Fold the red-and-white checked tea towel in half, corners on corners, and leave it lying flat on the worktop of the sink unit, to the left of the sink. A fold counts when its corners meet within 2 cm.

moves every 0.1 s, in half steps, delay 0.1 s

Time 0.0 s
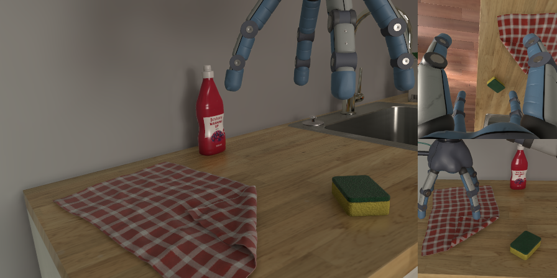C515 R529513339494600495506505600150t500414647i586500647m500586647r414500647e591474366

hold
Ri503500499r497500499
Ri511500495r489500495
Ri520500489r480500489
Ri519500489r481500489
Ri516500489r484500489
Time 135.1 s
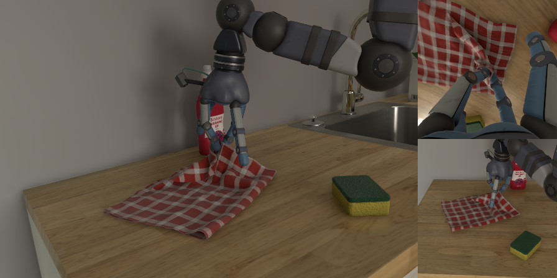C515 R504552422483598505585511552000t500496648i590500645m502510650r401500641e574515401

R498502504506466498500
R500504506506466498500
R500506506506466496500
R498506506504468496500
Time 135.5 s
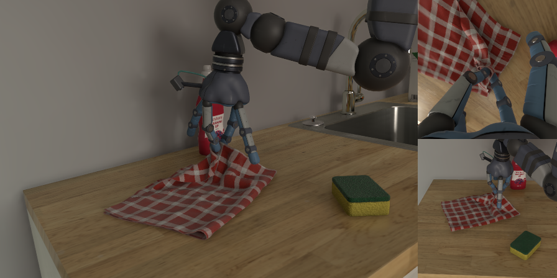C515 R504553423484599505571507570000t500496648i590500645m502510650r401500641e574515401

R498504506504468498500
R496506506506466498500
R496508506506466496500
R497510508504466496500
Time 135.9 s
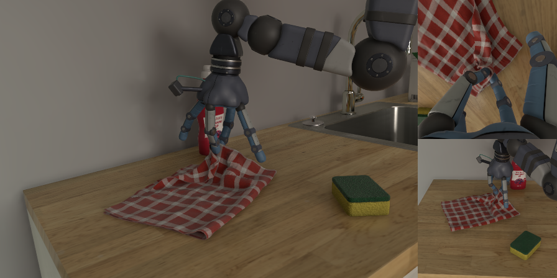C515 R503554425486599505548503588000t500496648i590500645m502510650r401500641e573515402

R497512512504466496500
R495514512504466494500
R495514512504468494500
R495516512504468496500
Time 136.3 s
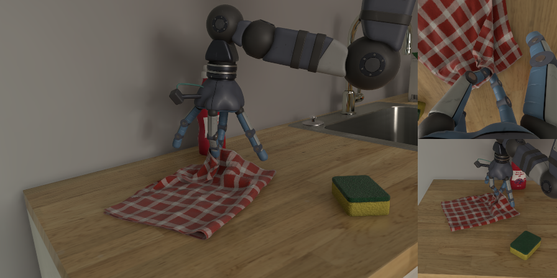C515 R503557427489599504527499596000t500496648i590500645m502510650r401500641e570515403

R497516512504466496500
R495516512502468494500
R495514512502472496500
R497508508500484498500
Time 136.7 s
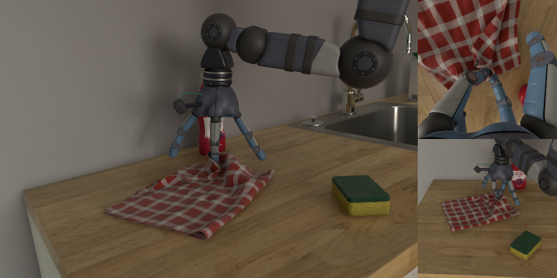C515 R502561430491600503503497600000t500496648i590500645m502510650r401500641e568514404

hold
hold
hold
hold
R500502502502488500500
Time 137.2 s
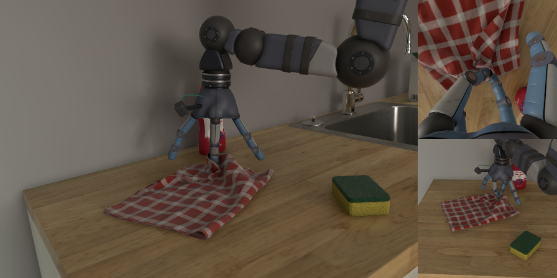C515 R502561430492600503501497600000t500496648i590500645m502510650r401500641e568514405

R500502504504474500500
R502502504506470500500
R500502504504468502500
R500502504504466502500
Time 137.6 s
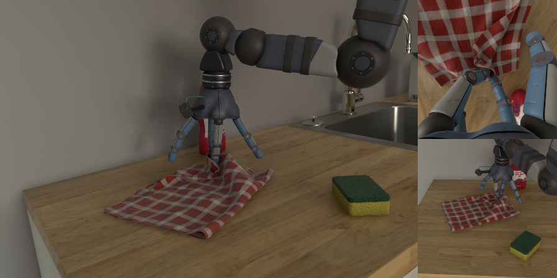C515 R502561431491599504483494598000t500496648i590500645m502510650r401500641e569514404

R500502504504468500500
R500502504504468500500
R500502506504468502500
R503506508504470502500
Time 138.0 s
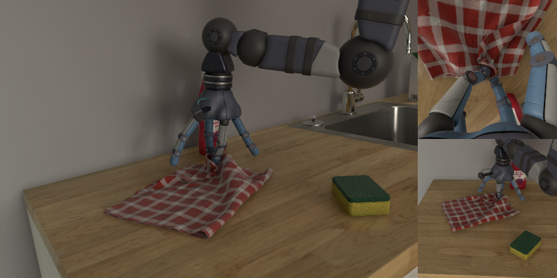C515 R502562432489599505459491591000t500496648i590500645m502510650r401500641e569514404

R503510510504472500500
R501516512504478502500
R501518512504486502500
R502514506
